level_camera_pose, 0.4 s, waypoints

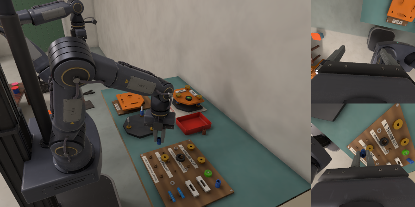R 25 565 622, 0 100 0, 98 0 -17, 17. L -398 387 1139, 0 100 0, 49 0 -87, 110. Base. Camera 663, 1 54 84, 100 -2 0
R506641406500600500598500483017 L401597535500600500549500413110 B500500500

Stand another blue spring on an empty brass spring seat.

R483636435500600500598500481013
